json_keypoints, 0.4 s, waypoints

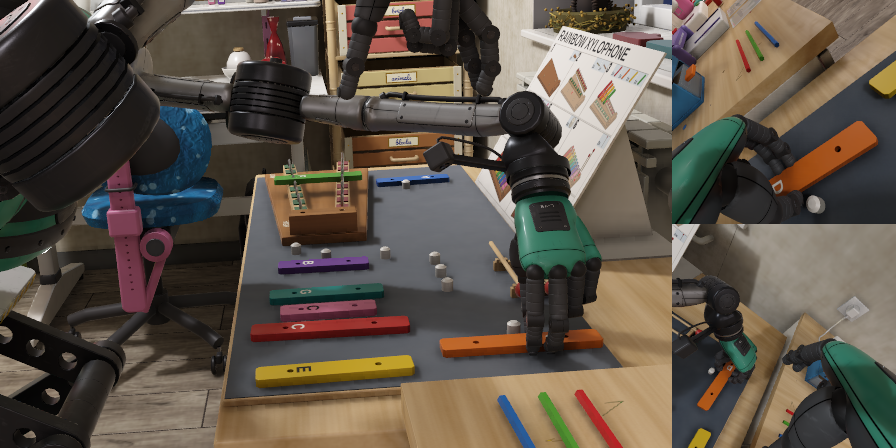R 531 -170 291, 0 0 -100, 100 0 0, 96, tips 15 -12 123, 24 105 124, 6 106 125, -10 40 67, -21 39 60. L 655 -127 23, -1 0 -100, 2 100 0, 24, tips 15 -28 124, 24 -66 125, 6 -66 125, -10 -40 61, -21 -39 55. Camera 434 -939 403, 3 96 -29, 100 -4 -5
{"right": {"points": [531.3, -170.1, 410.8, 473.2, -170.0, 290.8, 589.2, -170.0, 290.7], "thumb": [15.0, -12.3, 123.0], "index": [23.8, 105.4, 124.3], "middle": [6.1, 106.3, 125.3], "ring": [-10.0, 40.0, 66.6], "little": [-21.0, 38.7, 59.7]}, "left": {"points": [655.3, -127.4, 143.2, 655.1, -105.5, 23.3, 654.4, -149.0, 23.2], "thumb": [15.4, -27.6, 123.9], "index": [23.8, -66.1, 124.9], "middle": [6.1, -66.1, 124.8], "ring": [-9.6, -40.3, 61.0], "little": [-20.6, -39.3, 55.3]}}

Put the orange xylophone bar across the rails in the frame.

{"right": {"points": [531.5, -170.2, 410.8, 473.4, -170.1, 290.8, 589.4, -170.2, 290.8], "thumb": [14.9, -12.0, 123.1], "middle": [5.4, 106.3, 125.3], "ring": [-10.1, 40.2, 66.6], "little": [-20.7, 38.6, 59.8]}, "left": {"points": [654.7, -127.9, 160.6, 654.3, -113.6, 40.6, 653.8, -142.5, 40.7], "thumb": [15.4, -41.5, 120.8], "index": [23.3, -59.5, 123.3], "middle": [5.9, -60.4, 122.9], "ring": [-9.6, -41.3, 57.3], "little": [-21.0, -40.3, 52.1]}}
